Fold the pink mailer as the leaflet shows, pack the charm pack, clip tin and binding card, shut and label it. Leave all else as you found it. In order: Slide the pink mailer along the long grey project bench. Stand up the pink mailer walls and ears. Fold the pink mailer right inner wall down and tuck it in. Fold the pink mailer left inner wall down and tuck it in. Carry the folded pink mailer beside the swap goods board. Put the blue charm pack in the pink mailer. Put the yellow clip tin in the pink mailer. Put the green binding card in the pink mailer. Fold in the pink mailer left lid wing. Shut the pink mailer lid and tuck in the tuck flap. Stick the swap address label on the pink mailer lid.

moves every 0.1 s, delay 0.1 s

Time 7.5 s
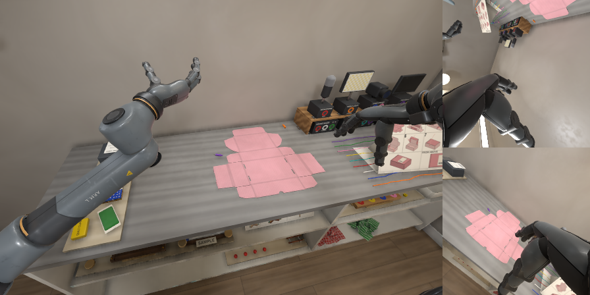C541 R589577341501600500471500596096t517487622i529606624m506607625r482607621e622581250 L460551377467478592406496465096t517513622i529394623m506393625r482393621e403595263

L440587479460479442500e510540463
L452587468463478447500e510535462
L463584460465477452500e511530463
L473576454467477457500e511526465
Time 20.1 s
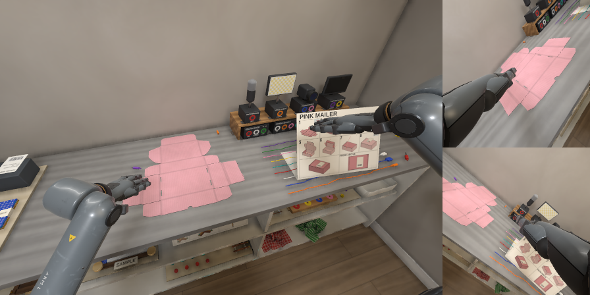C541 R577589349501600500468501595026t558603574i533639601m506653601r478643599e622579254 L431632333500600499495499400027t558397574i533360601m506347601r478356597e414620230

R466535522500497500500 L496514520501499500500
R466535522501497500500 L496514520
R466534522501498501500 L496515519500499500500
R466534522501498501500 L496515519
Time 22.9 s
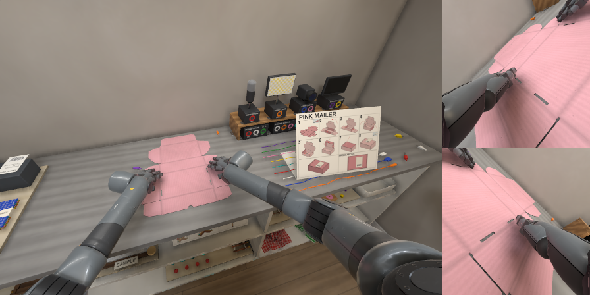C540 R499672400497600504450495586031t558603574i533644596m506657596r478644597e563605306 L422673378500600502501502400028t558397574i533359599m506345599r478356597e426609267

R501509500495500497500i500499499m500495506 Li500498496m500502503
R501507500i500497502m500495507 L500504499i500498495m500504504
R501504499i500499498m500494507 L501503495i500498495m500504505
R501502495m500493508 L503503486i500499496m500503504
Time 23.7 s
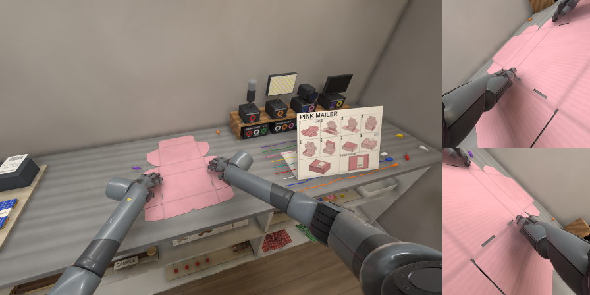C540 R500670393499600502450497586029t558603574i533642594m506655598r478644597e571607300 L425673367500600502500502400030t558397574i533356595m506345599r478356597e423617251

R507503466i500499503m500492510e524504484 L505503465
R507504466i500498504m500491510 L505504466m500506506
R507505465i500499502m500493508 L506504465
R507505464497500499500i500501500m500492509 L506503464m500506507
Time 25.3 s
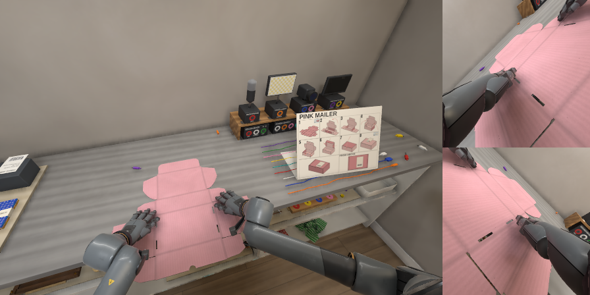C540 R510670345499600503450497586028t558603574i533643596m506653600r478644597e596611270 L433673323499600503502503400028t558397574i533357597m506346601r478356597e424625210

Rm500492509
Lm500507507
R500505499m500490510
R500505500m500489512 L501504500
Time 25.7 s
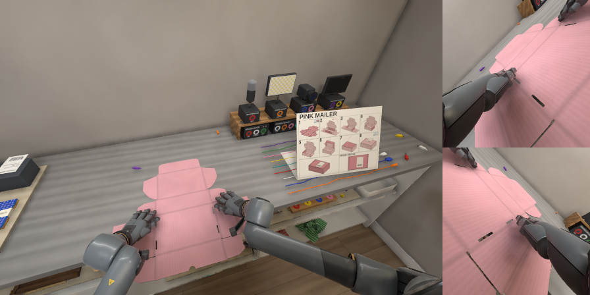C540 R510670345499600503450497586029t558603574i533643596m506654600r478644597e596611270 L433673323499600503502503400028t558397574i533357597m506347601r478356597e424625210

R500504504496498499500 L501504502497500499500
R501505508m500488512 L502504505497499499500
R501506512496498498500m500490510 L502504507
R501507514 L502504509497499500500
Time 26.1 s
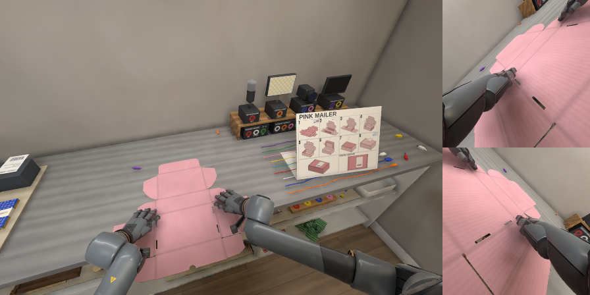C540 R509669348498600504448496585027t558603574i533643596m506650605r478644597e596611273 L433673326500600503503503400027t558397574i533357597m506349603r478356597e424625213

R501508512m500493507 L502505509
R502508508495499498500m500494506 L501505506
R502507504 L501505503
Rm500494506
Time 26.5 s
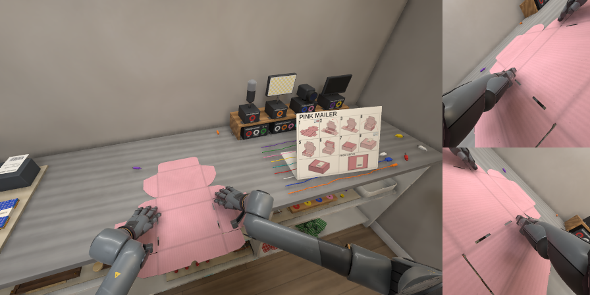C540 R510669351498600504446496584027t558603574i533643596m506651604r478644597e596610275 L434673328499600503504503400027t558397574i533357597m506349603r478356597e425626214

R501507502m500495505
Lm500504505
R501506502m500496505 L501503501m500504504
R501500501m500496505 L501497501m500503504
R500493498496499498500m500495505 L499490501m500503503
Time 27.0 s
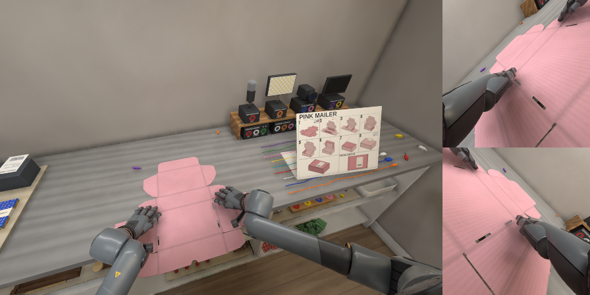C540 R510669351498600503446496584028t558603574i533643596m506652603r478644597e596610275 L434672328499600503505503400027t558397574i533357597m506349603r478356597e425626214

R499490486498496499500m500493507 L493484503497504500500m500502502
R498490471499493500500 L485482504499508500500m500499499
R498494458501489501500m500503496 L476486506501513499500m500496496
R497499450502487502500m500506494 L470493507502517499500m500496496
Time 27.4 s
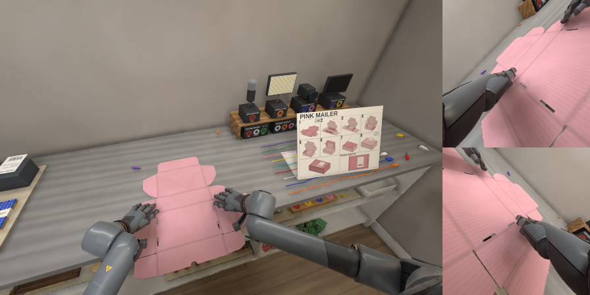C541 R510666342498600502440497580025t558603574i533643596m506645610r478644597e601607270 L430666328500600501496501400027t558397574i533357597m506350605r478356597e417623215

R497503447502487503500m500507493 L467496509502518499500
R497504446502486503500m500504496 L466496510502518499500
R497504446502486503500 L467496510502518499500m500500499
R497505447502487503500m500501498 L468496510502518499500
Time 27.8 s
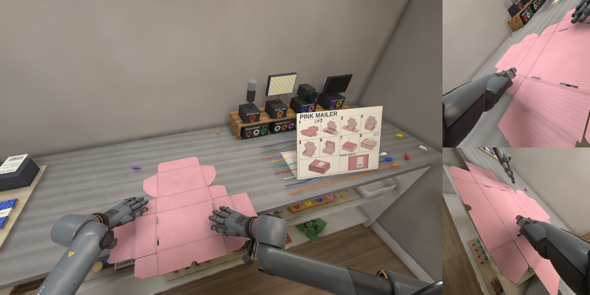C541 R509666320493600506426491566028t558603574i533643596m506653602r478644597e609603257 L416664332501600504470504405028t558397574i533357597m506347602r478356597e402614220

R498506452502488503500m500500499 L468497509502518499500
R499509460502490503500 L468497510503518498500
R499517474501493502500 L470501513504516498500
R500523487501497502500 L474507518505513497500
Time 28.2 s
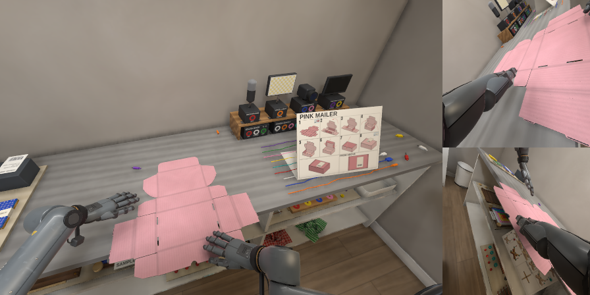C540 R508670301488599508417486553028t558603574i533643596m506653601r478644597e611600248 L402663337504600507446508416028t558397574i533357597m506347601r478356597e395606229

R501525496500499502500 L480519525506508495500
R501524498500500502500m500499502 L487527531508503493500
R501517499m500499502 L498528532508501494500
R501509500 L509522529506500496500
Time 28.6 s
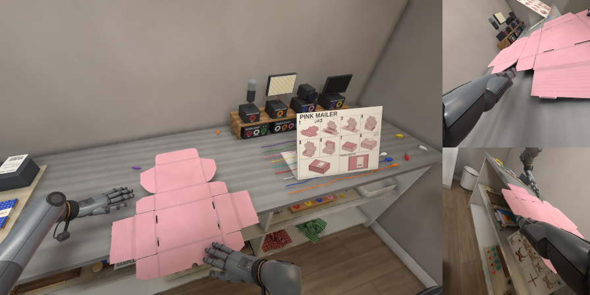C541 R507680299485599509416483552029t558603574i533643596m506653601r478645596e609604243 L395671348514598516439521423028t558397574i533357597m506347601r478356597e400605246

R500503500 L521513525
R500500500r500499501 L530507521501500500500
R500496500 L532503519
R498491502500501501500 L528503516
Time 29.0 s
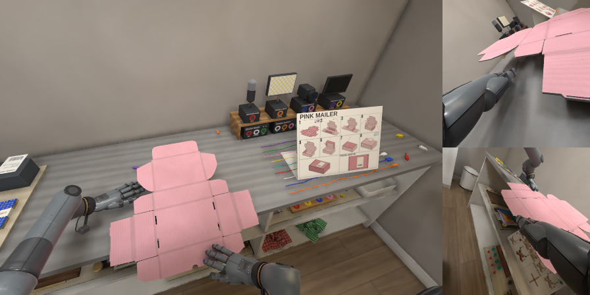C541 R507680299485598509416483552028t558603574i533643596m506653601r478645596e608604243 L404676359517597520440526425028t558397574i533357597m506347601r478356597e407605256

R492482506501503502500r500499501e500500501 L518502511
R485477512502504503500m500500499r500499501 L509501505
R474483520503504504500m500499500r500500501 Lm500501501
R465492526504504505500m500500499r500501500
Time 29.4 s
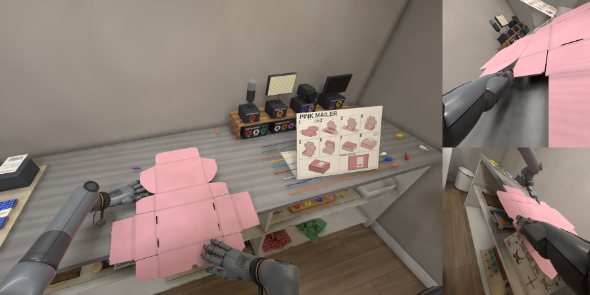C541 R503673303482598512419479555028t558603574i533643596m506653601r478643597e606607244 L411677363516597520440525425028t558397574i533357597m506347601r478356597e410606258

R460499529504504505500m500501500 L500500500m500501501
R460503529504504505500m500501500r500500499 Lm500501501
R463506526504503505500r500501498
R470509521503503504500 L500500500m500499499
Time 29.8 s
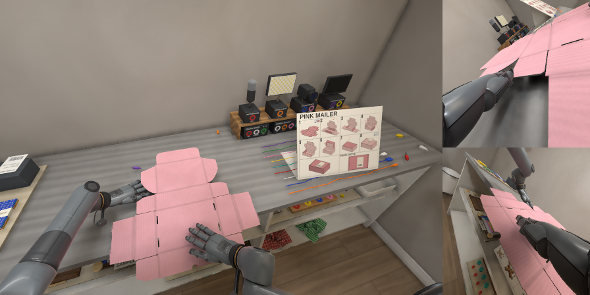C541 R486672315476595518424470558029t558603574i533643596m506654601r478644598e591619248 L411677363516597520440526425027t558397574i533357597m506349603r478356597e410606258

R482516513r500501498 Lm500498499
R493521505501501501500
R499521501m500501499r500501499 Li500501500
R501520499r500501499 Li500501500
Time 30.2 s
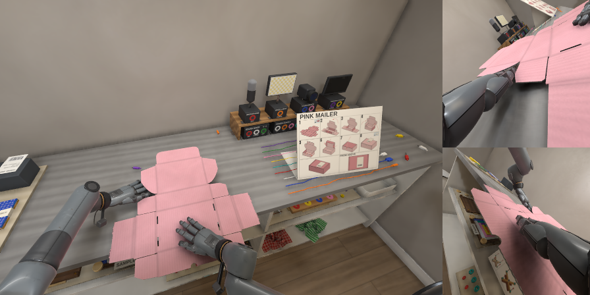C540 R479677321472593523427464558030t558603574i533644596m506655599r478645596e582623246 L411677363516597520440525424028t558397574i533358598m506347601r478356597e410606259

R502516499i500499501 Li500500499m500500499
R502513499i500497504r500499501 Li500498497m500499499
Ri499495506m500495506r500497503 Li500497497m500500499
Li500497497
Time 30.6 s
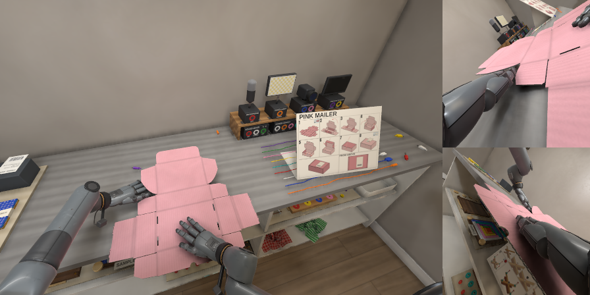C540 R479679321470592525428461558033t558603574i534647591m506658595r478649591e580624244 L411677363516597520440526425028t558397574i533359598m506346601r478356597e410606259

Ri499494507m500494507r500496504 L501499501501500499500i500497497m500501501
R502512499m500493507r500496504 L506498503503501497500
R502513499i499494507m500493508r501495504 L512496504506503495500
Ri499494507r501495504 L517488502509505493500
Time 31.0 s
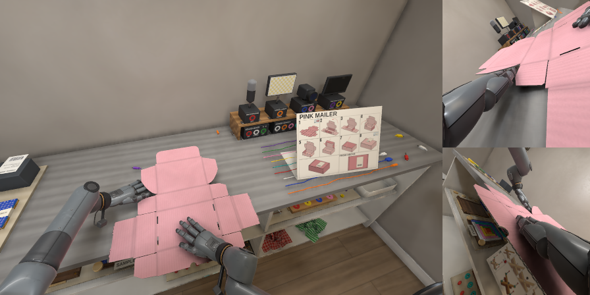C540 R478679322470592526428460557032t558603574i534646593m506657596r478648593e580624244 L413676364519596523440530426028t558397574i533357596m506347601r478356597e411606259

R503513498t502500500i499493508m500492509r500496503 L519481498510506492500t499500500
Rt500501500r501492507 L516473491508508493500
Rm500491511 L512470485505511496500t499499500
Ri499492509m500489512r501492510 L509471480502515498500
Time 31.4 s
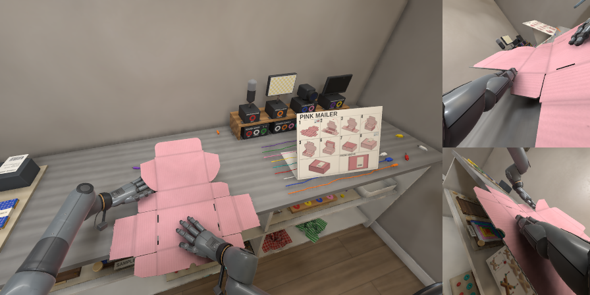C540 R478679322469591526429459557032t559603574i534645593m506657595r478648590e580624243 L420667362531590532437544436028t557397574i533357597m506347602r478356597e409610252

Rm500488513r501492511 L508475477500518499500
Ri499492509m500488514r501491512 L509481474500520500500t501500500
Ri499492509m500488514r501491511 L509488473500519501500
Ri499491510r501491510 L507496474498518503500
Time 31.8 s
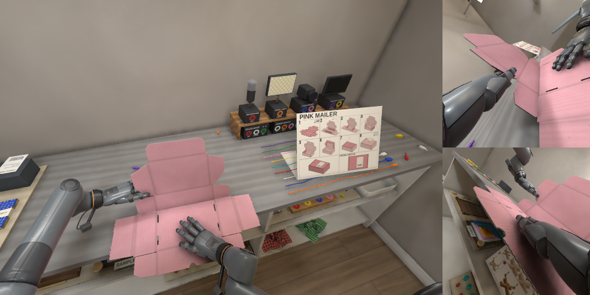C540 R478679322469591526429459557030t558603574i534644594m506656597r478647593e580624243 L424658351539589524423546455028t559397574i533357597m506347602r478356597e404608248

Ri499491510m500488513r501492509 L505504476497516506500
Ri499490510m500488513r501492509 L503513479495511510500t499500500
Ri499490510m500487514 L501519482494506513500t498500500
Ri499490510m500486514r501494507 L498520487495503513500e493498493
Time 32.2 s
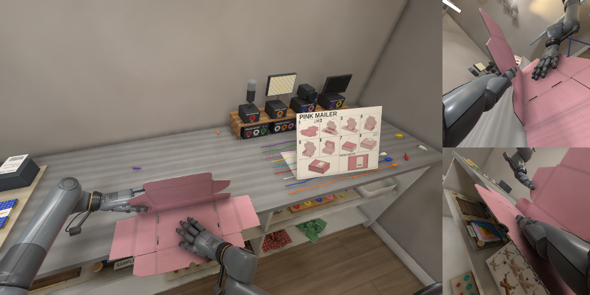C540 R478679322469591526429459557029t558604574i533643595m506654600r478645596e580624244 L425660341533594512412535468030t559397574i534354593m506347602r478356597e402608246

Rr501492509 L497517494496501511500
Ri499491510 L494512505498500507500t501500501
L491507515499499504500t502500501
Rm500487513 L485505522499498502500t500500501i499504505
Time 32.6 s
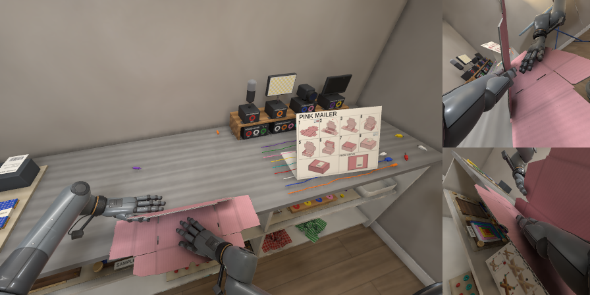C540 R478679322469591526429459557028t558604574i533643596m506653601r478644597e579624244 L423666340521597508408523468031t560398574i534353591m506347602r478356597e401606248

Rr501493507 L480506525499498501500t497499500i499505506
Ri499492508 L474508521500499501500i499505506
L471508515i499504505
L469507507i499503504
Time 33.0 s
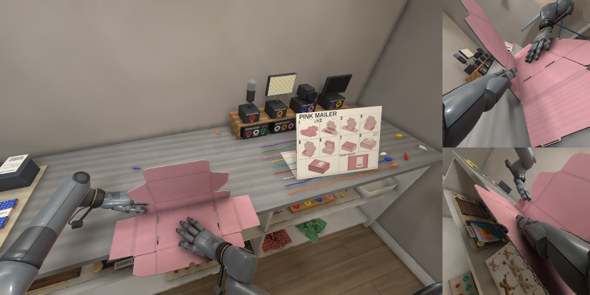C540 R478679322468591526429459557028t558604574i533643597m506653601r478644597e579624243 L414668348520598507409521465028t558397574i533358597m506347602r478356597e405600261

L471505500
Ri499491508m500487512 L480502489i500500501
L492498480i500501501
L504497474500499501500i500499498
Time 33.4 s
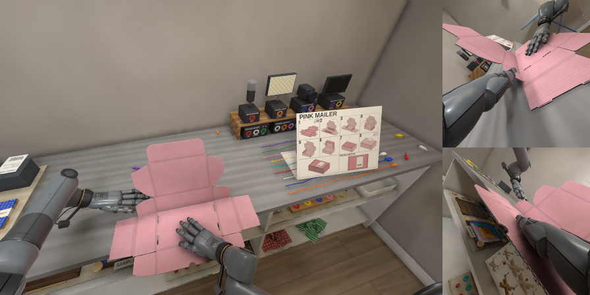C540 R478678322468591526429459557028t558604574i533642597m506653601r478644597e579624243 L404669345520598507409521465027t558397574i533360600m506347602r478356597e402599259

Ri499491509 L515496474500499501500i500497496
Ri499492509r501494506 L523496476499500501500i500497497
L526495478499500501500i500498498e491510464
L527496480499499501500i500499498e493507467
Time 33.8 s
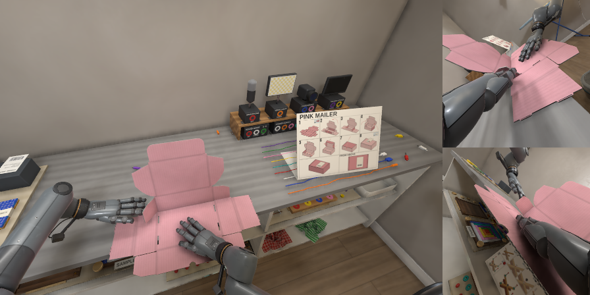C540 R478678322468591526429459557028t558604574i533643597m506653601r478644597e580624244 L411667335517598507409519464028t558397574i533358598m506347602r478356597e397606241

L528497482500499501500
Rm500487513 L529499491500497500500i500499499m500499499
Ri499492508 L529501500499495500500
L525502505499495500500m500499499
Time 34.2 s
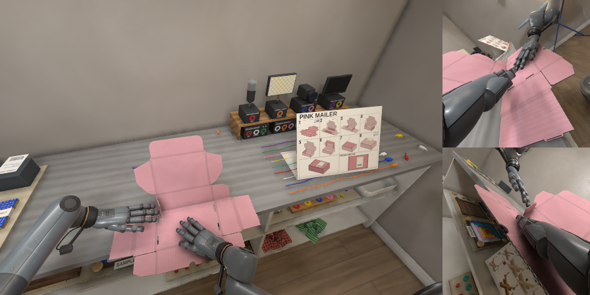C540 R478678322468591526429459557028t558604574i533643597m506653601r478644597e580624244 L423666329516598507410518460028t558397574i533357596m506347602r478356597e398609233

L518500506500496500500m500499498
L506492499500499501500m500500499
Rr501494507 L497483494499502503500
Rm500486513 L497474495498502505500m500500501
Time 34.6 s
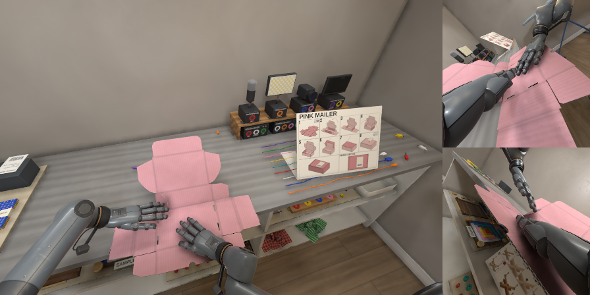C540 R478678322468591526429459557028t558604574i533643597m506653601r478644597e580624244 L429663328514599507411516457028t558397574i533357596m506347601r478356597e397609230

L501469500497502505500
Rr501494506 L504472503497501505500
Rr501495506 L504480504498500504500m500500499
L503491503m500499498
